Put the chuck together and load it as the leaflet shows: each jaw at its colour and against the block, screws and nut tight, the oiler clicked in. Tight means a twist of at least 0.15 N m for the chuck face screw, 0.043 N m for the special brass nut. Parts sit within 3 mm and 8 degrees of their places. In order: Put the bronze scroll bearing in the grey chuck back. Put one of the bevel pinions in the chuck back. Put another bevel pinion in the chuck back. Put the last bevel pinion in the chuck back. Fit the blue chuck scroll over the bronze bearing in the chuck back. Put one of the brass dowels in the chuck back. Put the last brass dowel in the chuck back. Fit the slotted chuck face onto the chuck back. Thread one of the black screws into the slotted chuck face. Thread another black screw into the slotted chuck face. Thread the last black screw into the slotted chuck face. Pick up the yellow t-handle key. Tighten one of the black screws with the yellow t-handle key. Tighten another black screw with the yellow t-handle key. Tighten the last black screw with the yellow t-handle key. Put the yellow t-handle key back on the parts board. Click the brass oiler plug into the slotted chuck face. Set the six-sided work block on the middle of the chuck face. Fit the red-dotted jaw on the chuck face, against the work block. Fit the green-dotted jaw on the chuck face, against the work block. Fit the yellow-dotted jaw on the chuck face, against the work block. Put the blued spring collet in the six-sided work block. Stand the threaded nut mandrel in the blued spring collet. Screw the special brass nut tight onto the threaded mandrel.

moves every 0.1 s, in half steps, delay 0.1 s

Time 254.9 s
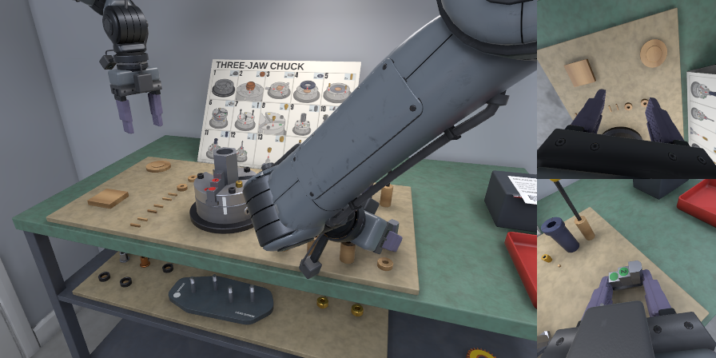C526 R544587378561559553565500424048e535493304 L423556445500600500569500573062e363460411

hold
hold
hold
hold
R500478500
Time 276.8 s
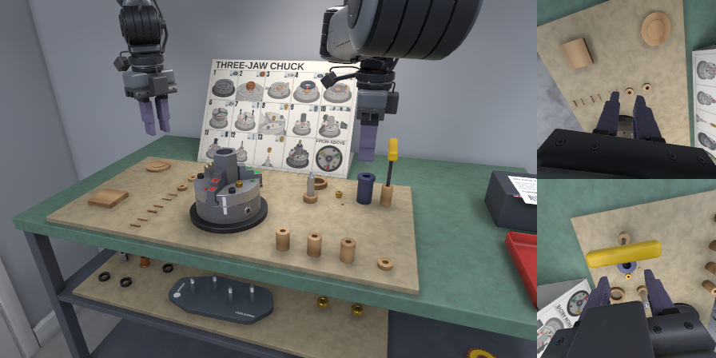C526 R545566416499600500469499405054e524495337 L429557441500600500570500572024e372436436

L467498522500498500500
L490500508
R502500499500502500500
hold
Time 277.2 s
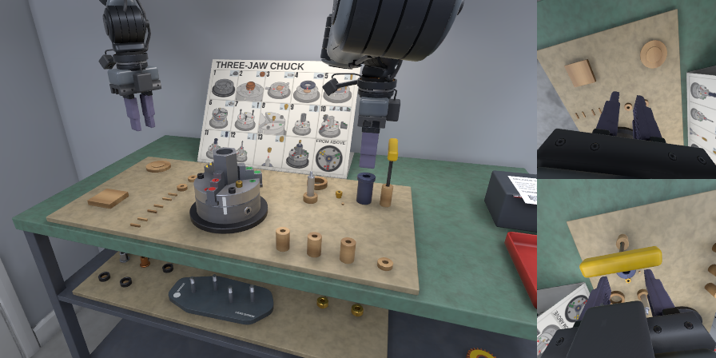C526 R546567415500600500469500405054e524495337 L423556445500600500568500573024e370435434

hold
hold
hold
L501500497
hold
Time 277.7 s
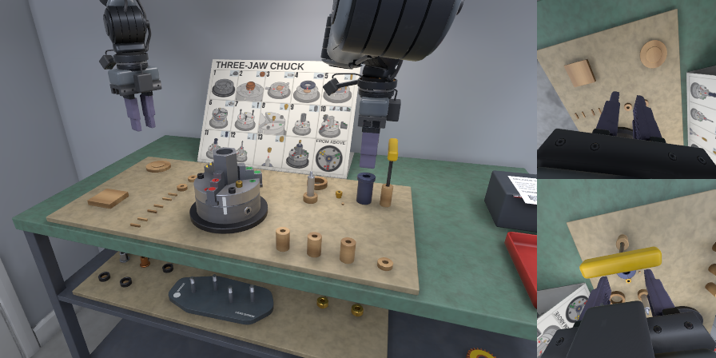C526 R546567415500600500468500405054e524495337 L423556445500600500568500573024e370435434

hold
hold
Re506502494
Re516504484
Re518504479
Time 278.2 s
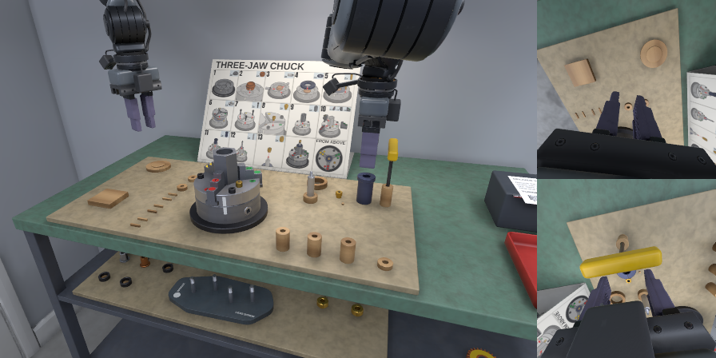C526 R546567415500600500468500405054e526496335 L423556445500600500568500573024e370435434

Re518502479
Re514502480
R500504500
R498518501e494500496
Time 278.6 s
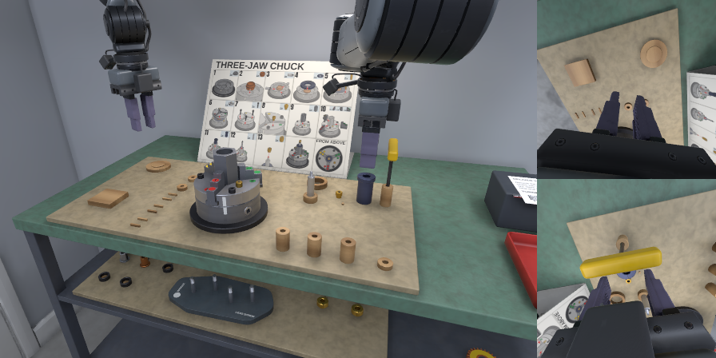C526 R546567415500600500469500405054e529496332 L423556445500600500568500573024e370435434

R499530503
R500536500
R499532503
R498526501
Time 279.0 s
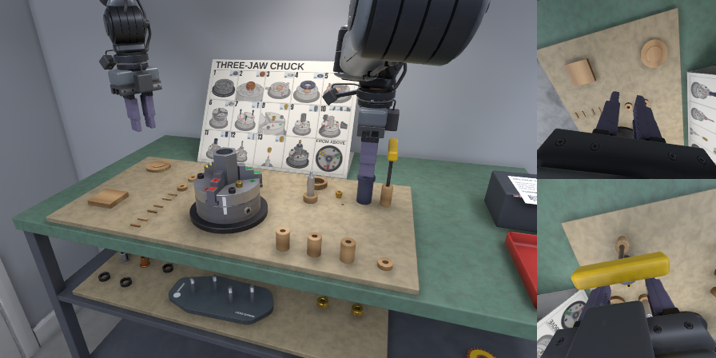C526 R546573415500600500468500405054e526496333 L423556445500600500568500573024e370435434

R500518500
R500510500
hold
hold
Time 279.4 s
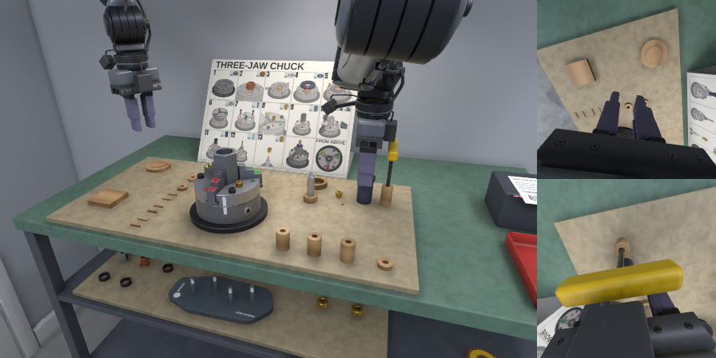C526 R546577415500600500469500405054e524495334 L423556445500600500568500573024e370435434

R502500499500500500460
R500500500500500500460
R500500500500500500460
hold
R500500500500500500460
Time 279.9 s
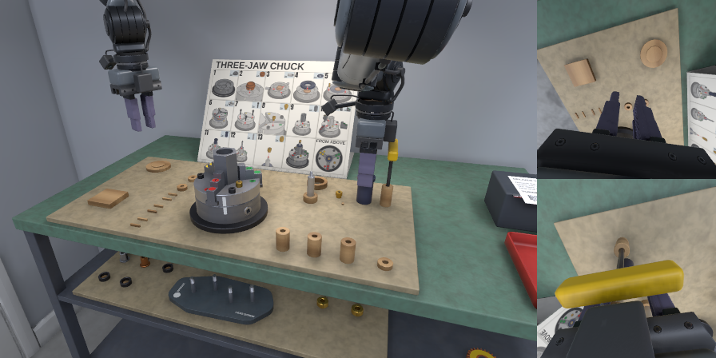C526 R546577415500600500469500405041e524495334 L423556445500600500568500573024e370435434

R500500500500500500463
hold
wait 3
R498478501
R491456499
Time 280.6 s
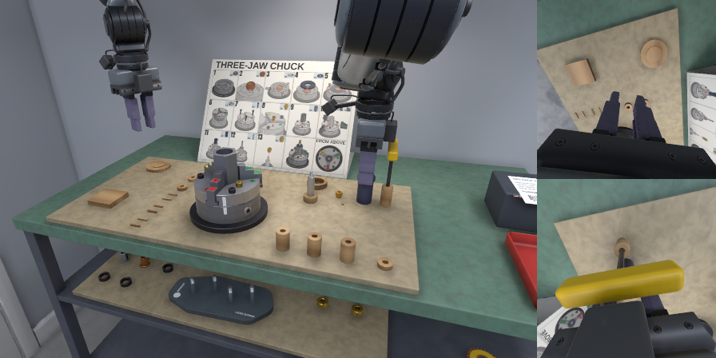C526 R546577415500600500468500405037e525496334 L423556445500600500568500573024e370435434

R468444499
R442440497
R421436498
R412436497
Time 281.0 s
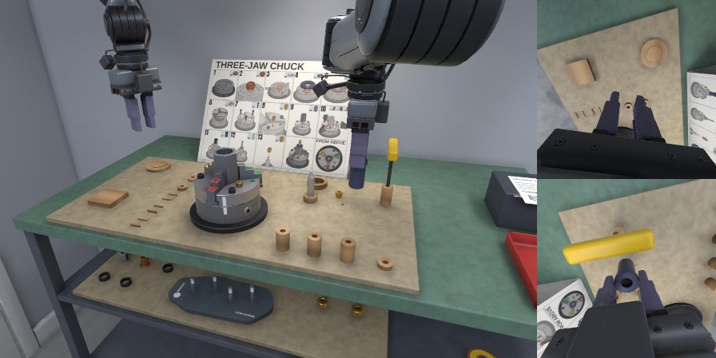C526 R538566415500600500469500405037e529496330 L423556445500600500568500573024e370435434

R406438493500500500500
R405440489
R404444485
R401448484
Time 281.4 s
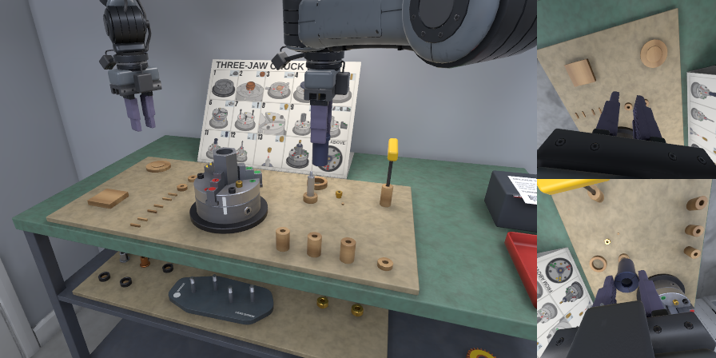C526 R516551413500600500469500405037e544496334 L423556445500600500568500573024e370435434

R400452482
R399458483
R395472484
R392484487
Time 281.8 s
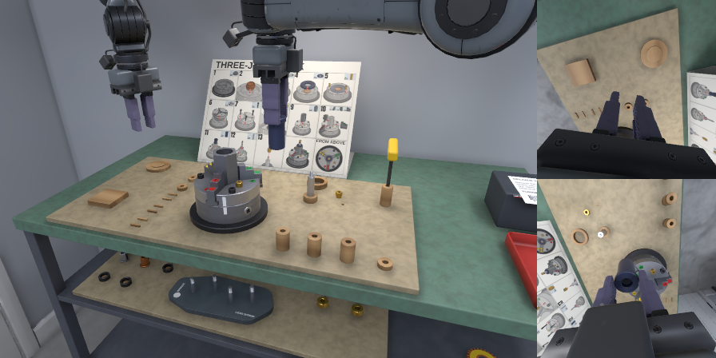C526 R496542409500600500469500405037e547494342 L423556445500600500568500573024e370435434

R404496493
R425504497
R459504498
hold
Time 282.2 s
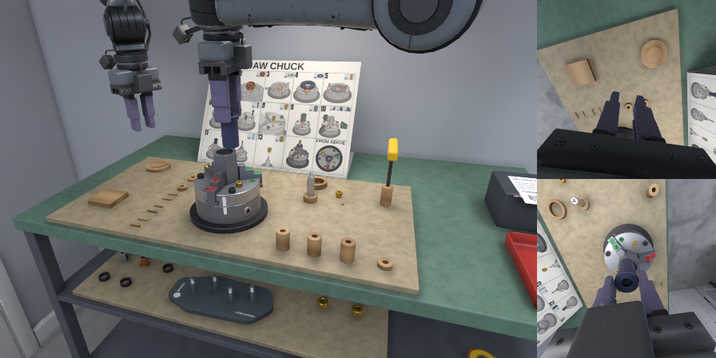C526 R476541407500600500469500405037e536494349 L423556445500600500568500573024e370435434

R501498502 L503500501
hold
hold
R502502499
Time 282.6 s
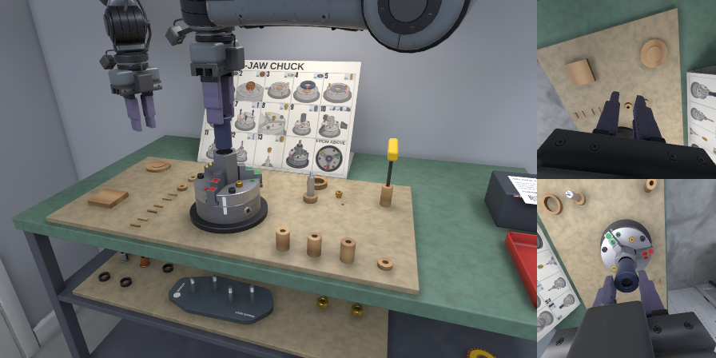C526 R474541407500600500469500405037e535494349 L423556445500600500568500573024e370435434

R502508499
R500510500
R500506500
R501504502
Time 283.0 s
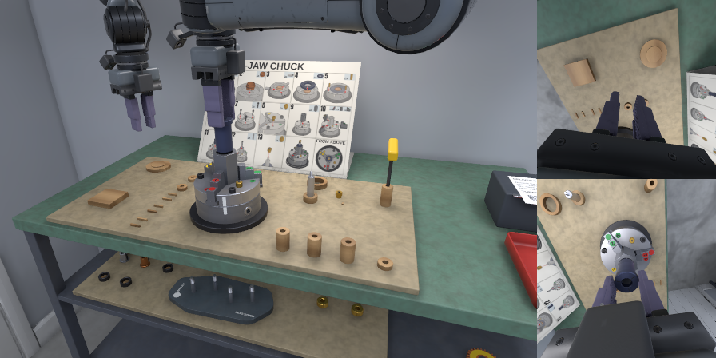C526 R474543407500600500469500405037e534494348 L423556445500600500568500573024e370435434

R501504502
R500502500
hold
R500498500
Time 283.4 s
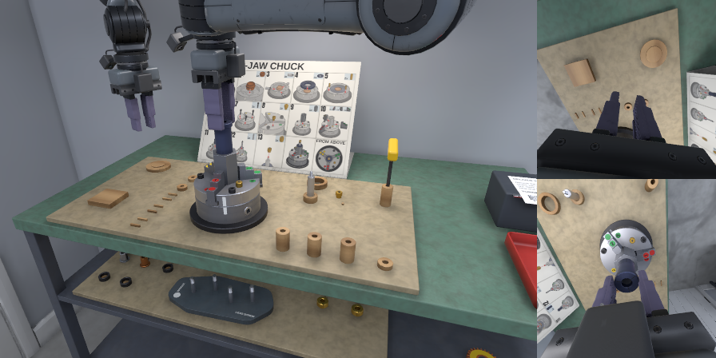C526 R474544407500600500469500405037e533494347 L423556445500600500568500573024e370435434

hold
R500500500
R500512500
R500524500
R500530500
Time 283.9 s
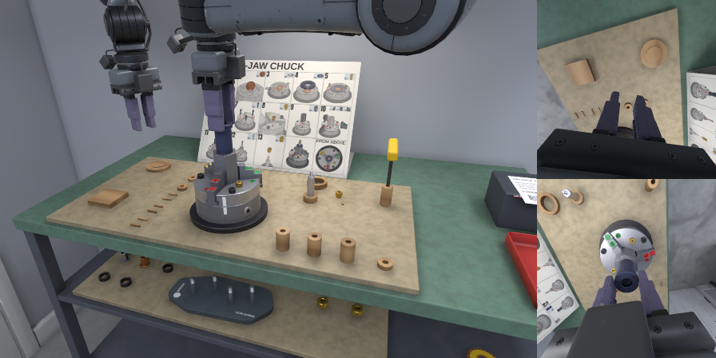C526 R474546407500600500469500405037e533494346 L423556445500600500568500573024e370435434

R500530500
R500530500
R500528500
R500522500
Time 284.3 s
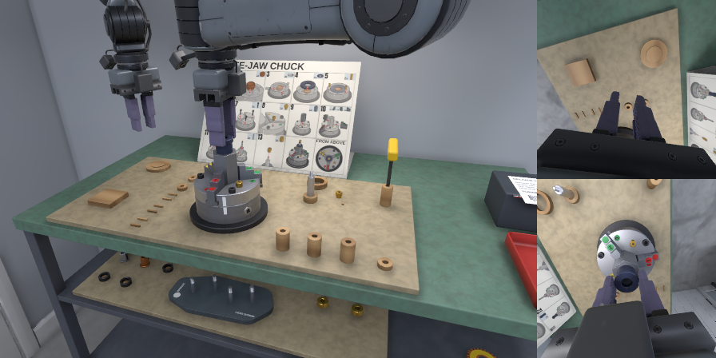C526 R474554407500600500469500405037e527495341 L423556445500600500568500573024e370435434

R500516500
R500508500
R500502500500500500511
hold
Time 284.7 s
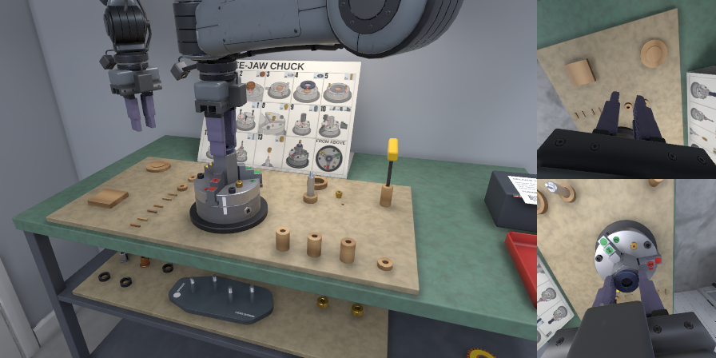C526 R474556407500600500469500405037e525495339 L423556445500600500568500573024e370435434

hold
hold
hold
hold
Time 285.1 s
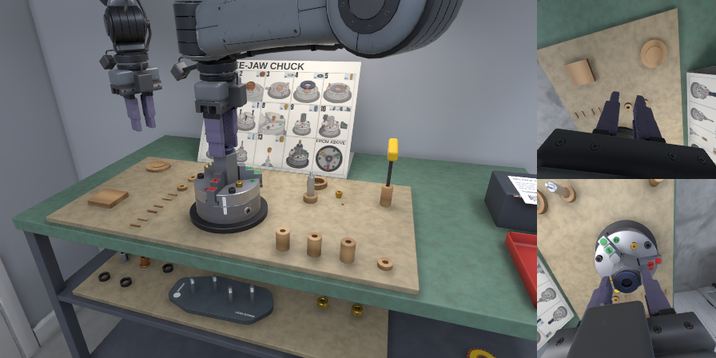C526 R474557407500600500469500405048e525495339 L423556445500600500568500573024e370435434

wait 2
R501480502
R507462502500500500484
R530464508
R555480512
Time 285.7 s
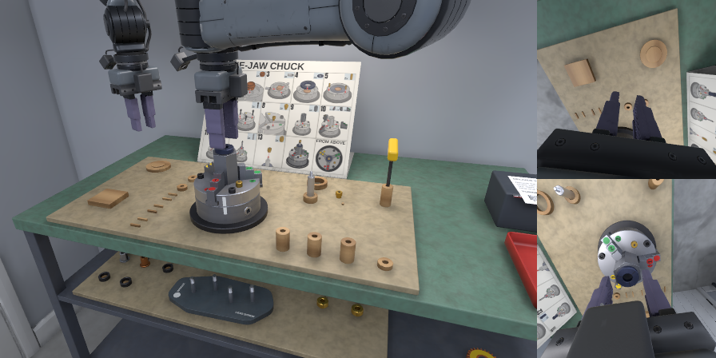C526 R477551407500600500469500405048e531495342 L423556445500600500568500573024e370435434

R577498520
R591516525
R594534526
R591544523
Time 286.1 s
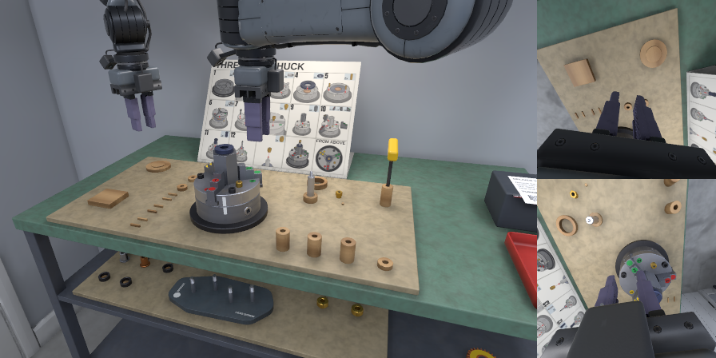C526 R493552412500600500469500405032e535496339 L423556445500600500568500573024e370435434

R586554521
R583560520
R569554516
R553544511
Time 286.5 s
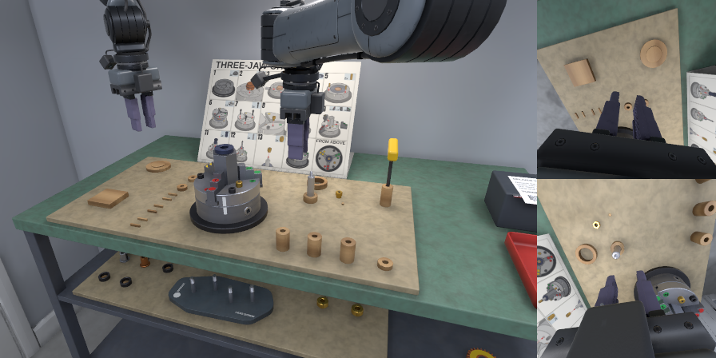C526 R514566417499600500469499405032e528496333 L423556445500600500568500573024e370435434

R528524507
R509508501
R500500500
hold
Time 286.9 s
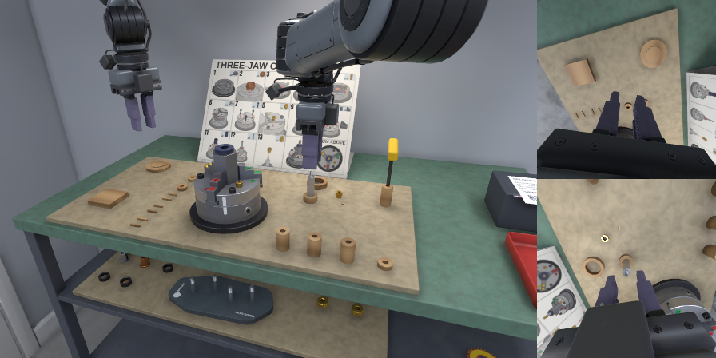C526 R517569417500600500469500405032e526496333 L423556445500600500568500573024e370435434

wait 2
R499500503
R499498503
R499498503
hold
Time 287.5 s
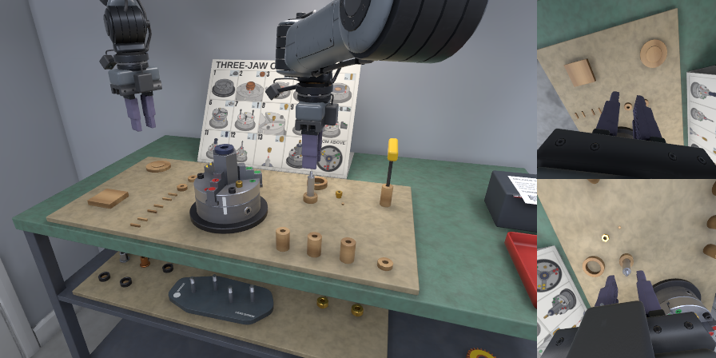C526 R517569418500600500469500405032e526496333 L423556445500600500568500573024e370435434

hold
R500518500
R498534501
R497540499
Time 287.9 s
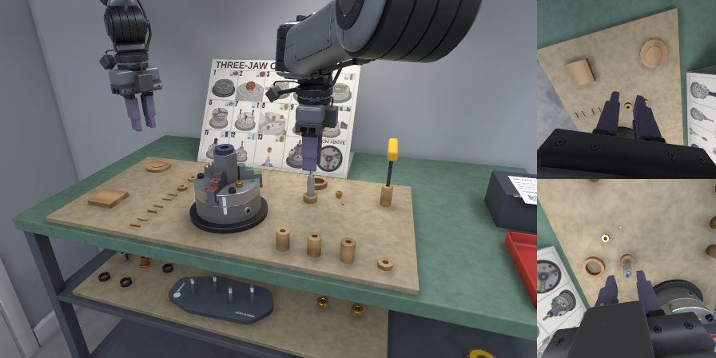C526 R517572418500600500469500405032e524495334 L423556445500600500568500573024e370435434

R500536500
R500530500
R500520500
R500510500
